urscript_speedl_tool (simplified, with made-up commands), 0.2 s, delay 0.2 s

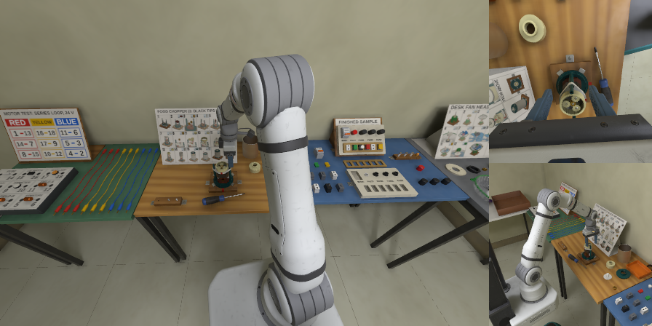R -60 545 568, 0 100 0, 4 0 -100, 61. Base. Camera 710, 0 71 71, 100 0 0

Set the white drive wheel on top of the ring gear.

speedl(in_tool([0.199, -0.004, 0.103, 0.00, 0.00, 0.00]), a=5)
rq_move(180)
set_base([0.000, 0.000, 0.00])
